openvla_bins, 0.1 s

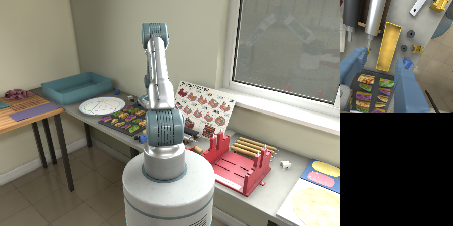R -98 51 1551, 0 90 43, -60 35 -72, 67. Base. Camera 838, 0 -90 -43

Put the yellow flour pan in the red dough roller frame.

128 134 131 128 128 128 190 128 128 128
